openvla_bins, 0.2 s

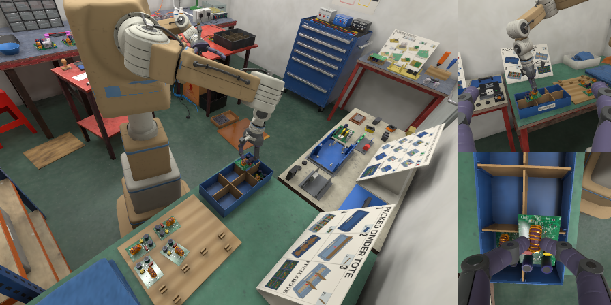R 71 27 949, -22 77 60, -69 -56 46, 10, tips 0 -14 145, 0 13 146. L -91 -428 1009, 42 72 -54, -89 24 -38, 126, tips 0 75 146, 0 -74 147. Base. Camera 812, 12 -70 -71

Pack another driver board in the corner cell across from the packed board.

138 115 143 127 126 128 0 128 128 128 128 128 128 128 128 128 128 128 128 255 128 128 128 128 128 128 128 128 128
